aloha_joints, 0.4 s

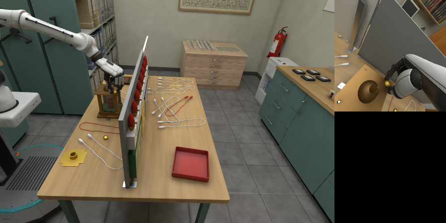R joints -2 20 90 -20 41 -4, 743 13 194, -3 -9 -100, 100 -1 -3, 2, tips 8 49 177, 35 82 178, 8 63 99, -14 58 88, -31 58 79. Torso joints 471. Base. Camera 993 -990 753, 5 82 -57, 100 -2 6
[-0.029, 0.344, 1.570, -0.352, 0.714, -0.068, 0.01, 0.008, 0.049, 0.177, 0.035, 0.082, 0.178, 0.008, 0.063, 0.099, -0.014, 0.058, 0.088, -0.031, 0.058, 0.079, 0.471, 0.000, 0.000, 0.000]

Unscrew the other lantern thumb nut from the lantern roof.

[-0.027, 0.345, 1.570, -0.351, 0.712, -0.070, 0.01, 0.001, 0.049, 0.177, 0.041, 0.082, 0.179, 0.008, 0.063, 0.099, -0.014, 0.058, 0.087, -0.030, 0.058, 0.080, 0.471, 0.000, 0.000, 0.000]
